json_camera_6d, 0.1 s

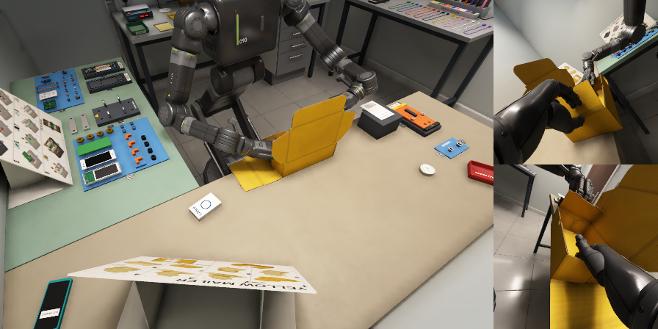R 94 -19 1010, 31 51 80, 94 -27 -19, 0, tips 56 104 74, 24 82 124, -4 128 123, -18 145 97, -40 123 84. L 291 -161 1011, -46 82 35, 64 4 77, 21, tips 15 -28 125, 24 -62 125, 6 -66 126, -10 -41 66, -22 -39 60. Base. Camera 1524, -1 -69 -73
{"right": {"position": [0.094, -0.019, 1.010], "rotation": [-0.118, -0.819, 0.562, 0.944, -0.268, -0.192], "gripper": 0.000, "thumb": [0.056, 0.104, 0.074], "index": [0.024, 0.082, 0.124], "middle": [-0.004, 0.128, 0.123], "ring": [-0.018, 0.145, 0.097], "little": [-0.040, 0.123, 0.084]}, "left": {"position": [0.291, -0.161, 1.011], "rotation": [-0.613, -0.575, 0.542, 0.642, 0.037, 0.766], "gripper": 0.021, "thumb": [0.015, -0.028, 0.125], "index": [0.024, -0.062, 0.125], "middle": [0.006, -0.066, 0.126], "ring": [-0.010, -0.041, 0.066], "little": [-0.022, -0.039, 0.060]}, "base": [0.000, 0.000, 0.000]}

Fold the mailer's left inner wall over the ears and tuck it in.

{"right": {"position": [0.093, -0.014, 1.020], "rotation": [-0.118, -0.827, 0.550, 0.953, -0.251, -0.172], "gripper": 0.000, "thumb": [0.056, 0.104, 0.074], "index": [0.025, 0.080, 0.124], "middle": [-0.003, 0.129, 0.123], "ring": [-0.018, 0.145, 0.097], "little": [-0.040, 0.123, 0.085]}, "left": {"position": [0.280, -0.146, 1.019], "rotation": [-0.614, -0.575, 0.541, 0.633, 0.050, 0.772], "gripper": 0.023, "thumb": [0.015, -0.028, 0.125], "index": [0.024, -0.066, 0.126], "middle": [0.007, -0.066, 0.126], "ring": [-0.010, -0.041, 0.067], "little": [-0.021, -0.039, 0.060]}, "base": [0.000, 0.000, 0.000]}
